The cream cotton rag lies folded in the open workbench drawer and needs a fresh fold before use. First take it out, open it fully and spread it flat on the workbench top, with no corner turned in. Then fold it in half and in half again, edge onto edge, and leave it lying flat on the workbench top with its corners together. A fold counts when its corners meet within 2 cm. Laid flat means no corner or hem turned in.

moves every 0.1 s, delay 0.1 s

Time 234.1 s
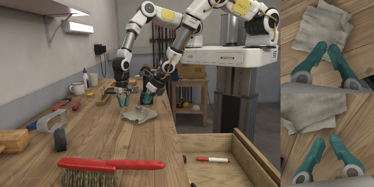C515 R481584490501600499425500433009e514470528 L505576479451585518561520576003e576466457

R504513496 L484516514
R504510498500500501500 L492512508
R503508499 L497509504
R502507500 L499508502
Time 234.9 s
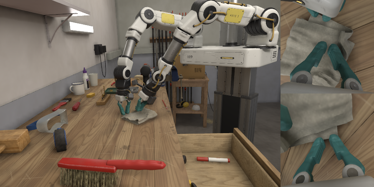C515 R481593489500600500425500434009e513477525 L498587484450585517561520576003e570479465

R501499497500498500500 L504501502
R500500495500497500500 L505500503
R498499494500496500500 L506500504
R498499493500496500500 L507501504
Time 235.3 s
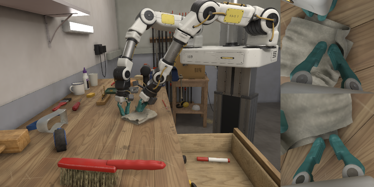C515 R481593487500600500427500431009e513479524 L499588485450585517561520576003e570480465

R498499493500495501500 L507501504
R499499493500495501500 L507501504
R499499493500496500500 L506500504
R499499494500497500500 L505500503
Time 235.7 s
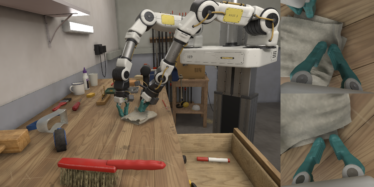C515 R480593484500600500432500426009e513480523 L501588487450585517561520576003e570479467

L504500502
hold
R501499500
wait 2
L500493499
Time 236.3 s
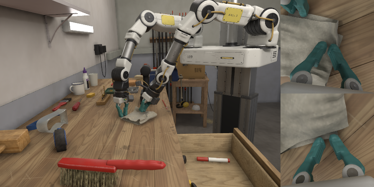C515 R479593483500600500434500425009e513481522 L502589488450585517561520576003e570479468

L500488499
L501483503502501497500
L502481508504502494500
L503485513505502491500
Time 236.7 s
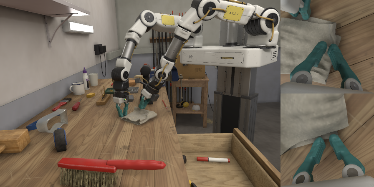C515 R479593483500600500434500425009e513481522 L502584489453586519562517576003e570476467

L504492517506502491500
L505501516504501494500
L504505512
L503504508
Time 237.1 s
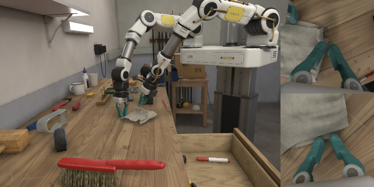C515 R479593483500600500434500425009e513481523 L503582495462589526565506576003e571475465

hold
L502499500500500500500
hold
hold
L502505502
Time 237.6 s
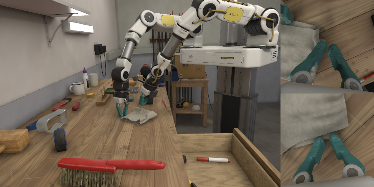C515 R479593483500600500434500425009e513481522 L503583496462589526565506576003e570476466

L502511504
L501515504500500499500
L499514502
L498511499
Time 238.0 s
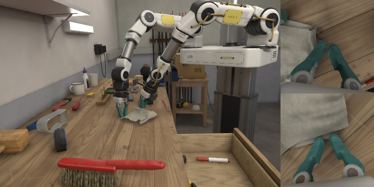C515 R479593483500600500434500425009e513481522 L503588498463589526565505576003e569480467

L498509497
L499507497
L499504498
L501502500
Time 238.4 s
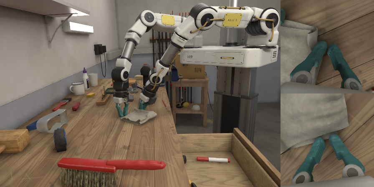C515 R479593483500600500434500425009e513481522 L502592497463589526565505576003e569485467

L502500501500502501500
L503499502500504501500
L504499503500505500500
L505499504500505500500
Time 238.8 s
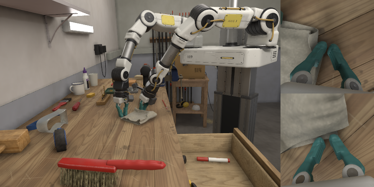C515 R479593483500600500434500425009e513481522 L502592497463589527568506573003e569486466

L506499504500506500500
L506499504500506500500
L506499503501506500500
L505499502501505500500
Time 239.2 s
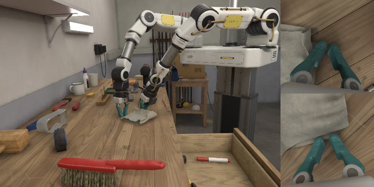C515 R479593483500600500434500425009e513481523 L504592499466589530573505568003e569486465

L504499502500504500500
hold
hold
hold
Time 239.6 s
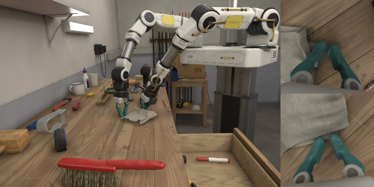C515 R479593483500600500434500425009e513481523 L504592500467589532576505564003e569487463

L499496498500498500500
L497494496500496500500
L494495493500492500500
L493498492500490500500
L493499493500490501500
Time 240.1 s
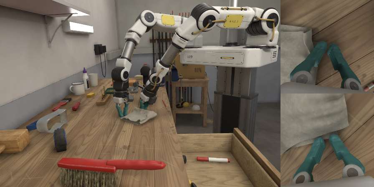C515 R479593483500600500434500425009e513481522 L503591498466589530573505569003e569485464

L495500494500493501500
L497502496
L499504498500499500500
hold
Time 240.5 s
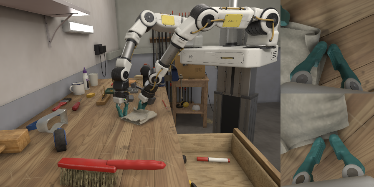C515 R479593483500600500434500425009e513481522 L500591495462589526565505576003e569486466

hold
hold
R501500500 L502500500
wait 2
L501501500
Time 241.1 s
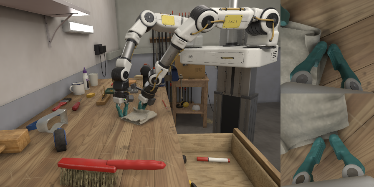C515 R479593483500600500434500425009e513482522 L500592495462589526565505576003e569487466

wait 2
R501501500 L502500501500501500500
L503500502500503500500
L504500503500505500500
L505500504500506500500
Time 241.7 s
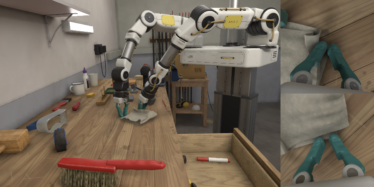C515 R479593483500600500434500425008e513482522 L501592496463589527567506574003e569487466

L506500504500506500500
L506500504501506500500
L505500504501506500500
L504500504500505499500
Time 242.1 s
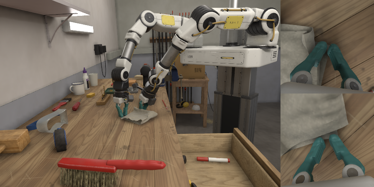C515 R479593483500600500434500425008e513482523 L502592497465589530573505568003e569487464

L503500502
L503500501500501500500
L502500500
hold
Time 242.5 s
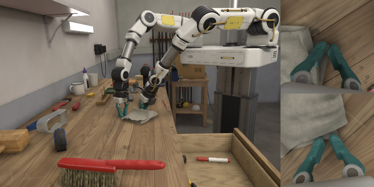C515 R479593483500600500434500425008e513482523 L503592498466589531575506566003e569488463

hold
R502501500500503500500
R503501500500506500500
R504501499500508500500
R505501499500510500500
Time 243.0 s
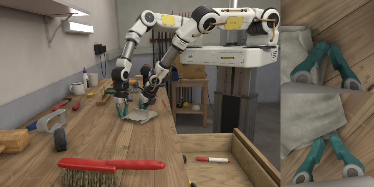C515 R480593483500600500430500429009e513481522 L503592498466589531575506565003e569488463

R505501499500511500500
R505501499500511500500
R505501499500510500500
R505501499500508500500
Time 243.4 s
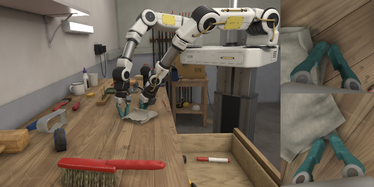C515 R481593483500600500420500440008e514481521 L503592498466589531575506565003e569488463

hold
R503501500500502500500
R502501500
hold
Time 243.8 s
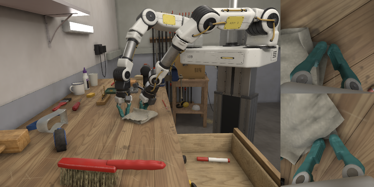C515 R481593483500600500417500445008e514480520 L503592498466589531575506565003e569488463

hold
R501496500500498499500 L503494500500499499500
R500491501499496499520 L505486500500498499540
R499482502498492498500 L508474496500497499540
R499477504496488496500e496490522 L513468489501496499540
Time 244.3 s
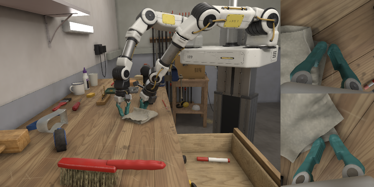C515 R481591483501600499419500442009e514479521 L504589498467589531574505567003e570485463

R501478504496486495500e495494524 L516476473501495498540
R503484503496486495500 L517490459500494498540
R505488501496486496500 L517499451500495498540
R506490502496486496500 L517502451501495498521
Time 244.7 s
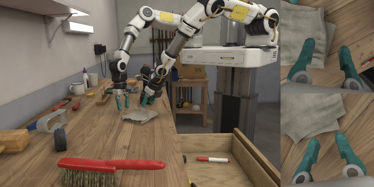C515 R481583485509599495432502427028e512476530 L510581486466590528569503572043e574474456

R509493504496488496500 L514506459501496498500
R512495508496490496500 L510510468500496498500
R516498511497491497500 L505516478500496498500
R518500514498492498500 L501520484500497499500
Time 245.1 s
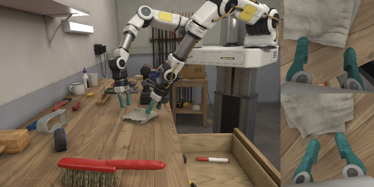C515 R484581487515598491445501417028e511475536 L515584471467590528565500576064e579475445

R518501512498494498500 L499519490500498500500
R515501510499495498500 L499515492500498500500
R510500506 L500508495
L501503498
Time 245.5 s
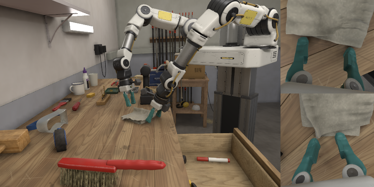C515 R490581492518598491452500412028e511472540 L515592467467591527562499578064e579482443

R502499500
hold
hold
R500500498502503498480
R500502497504506497500
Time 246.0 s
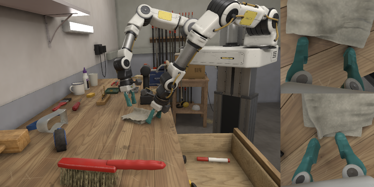C515 R491581492519598491452501412028e511472541 L515592466467591527562500578064e579483443

R499505495507509495500
R499507495509511494500
R500510497508510495500
R502512500505506497500
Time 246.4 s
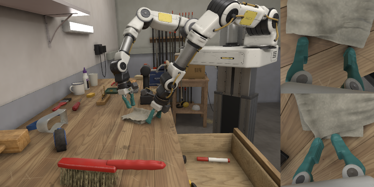C515 R490584490525597498442514420007e511477536 L515592466467591527562500578064e579483443

R504512502502503499500
R504511503
R504508503
R503506502500500500500
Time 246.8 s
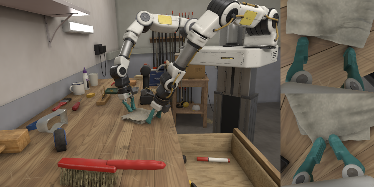C515 R490589491527596500438517423007e510481533 L515592466467591527562500578064e579483443

R503505502
R503504502
hold
hold
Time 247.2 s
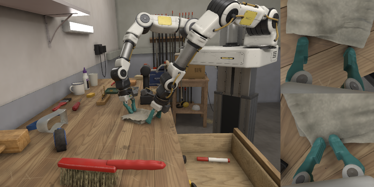C515 R491592492527596500439517423007e510483533 L515592466467591527562500578064e579483443

hold
R502500501
hold
R503500503
R504500505
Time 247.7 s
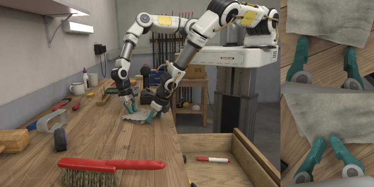C515 R491592492527596500439517423007e510483533 L515592466467591527562500578064e579483443

R505500507
R505499508
R505499508
R505500506
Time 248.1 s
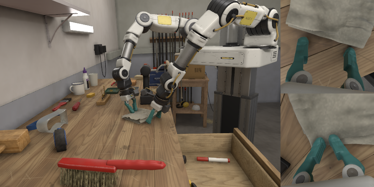C515 R493592495527596500438517423007e510482535 L515592466467591527562500578064e579483443

R503500503
hold
hold
R502498500496502504509
R502497500492503508521
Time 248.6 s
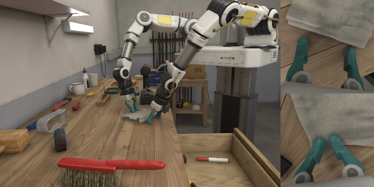C515 R493592496527596500438517423007e510481536 L515592466467591527562500578064e579483443

R500497498490505509500
R497497497491507508533
R496498495493508507500 L502499500
R495498495496509505508
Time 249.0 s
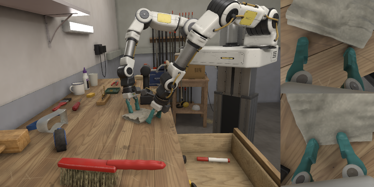C515 R493592496516598487432501426040e510476540 L515592467467591527562500578064e579483443

R494498495498509503500
R494499496499508501500
R495500497501505498500 L501499500
R497500498503503495500
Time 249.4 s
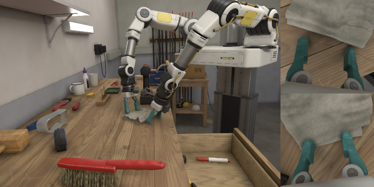C515 R490591494510598481424495435048e510475540 L515592466467591527562500578064e579483443

R499501498505502494500
R500501499505501495500
R502500499503500497500
hold
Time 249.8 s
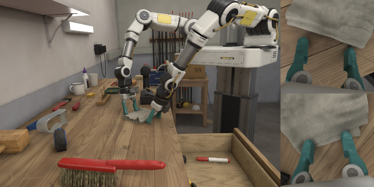C515 R489592493516598486422504438048e510479538 L515592467467591527562500578064e579483443

hold
R501500501
hold
R501500500500500500507
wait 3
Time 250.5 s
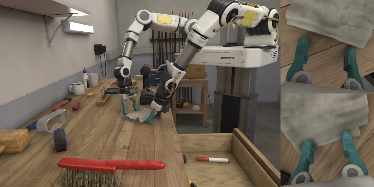C515 R489592493517598487422505438048e510479538 L515592466467591527562500578064e579483443

hold
R501500500
R501501500500499500507
R502501500500498500500
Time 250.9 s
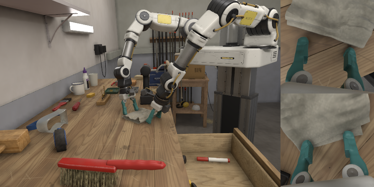C515 R489592493517598487422505438055e510479538 L515592466467591527562500578064e579483443

R502500500500497500506
R503501499500496500500
R503500499500495500504
R504501499501496499500
